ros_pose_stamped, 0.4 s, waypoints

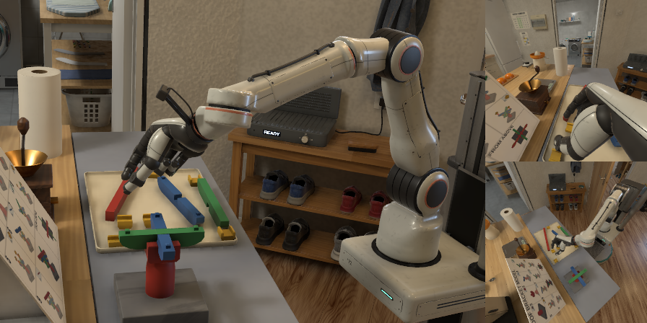R 745 -81 144, 59 -12 -80, -22 -98 -1, 27, tips 21 33 176, 22 100 178, 9 62 105, -14 57 94, -30 55 85. Base. Camera 1127 1222 709, -41 -84 -35, -91 41 7
pose: {position: {x: 0.7455, y: -0.0809, z: 0.1440}, orientation: {x: 0.943, y: -0.104, z: 0.316, w: 0.031}}
gripper: {position: 0.0272}
thumb: {thumb_x: 0.0215, thumb_y: 0.0326, thumb_z: 0.1762}
index: {index_x: 0.0217, index_y: 0.1005, index_z: 0.1783}
middle: {middle_x: 0.0092, middle_y: 0.0618, middle_z: 0.1054}
ring: {ring_x: -0.0140, ring_y: 0.0573, ring_z: 0.0938}
little: {little_x: -0.0300, little_y: 0.0554, little_z: 0.0849}
base: {forward: 0.0000, left: 0.0000, turn_left: 0.000}

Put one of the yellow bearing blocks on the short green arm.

pose: {position: {x: 0.7314, y: -0.1379, z: 0.0829}, orientation: {x: 0.943, y: -0.107, z: 0.314, w: 0.034}}
gripper: {position: 0.0271}
thumb: {thumb_x: 0.0216, thumb_y: 0.0333, thumb_z: 0.1762}
index: {index_x: 0.0216, index_y: 0.1001, index_z: 0.1782}
middle: {middle_x: 0.0091, middle_y: 0.0621, middle_z: 0.1054}
ring: {ring_x: -0.0140, ring_y: 0.0574, ring_z: 0.0940}
little: {little_x: -0.0302, little_y: 0.0556, little_z: 0.0844}
base: {forward: -0.0001, left: -0.0002, turn_left: 0.000}
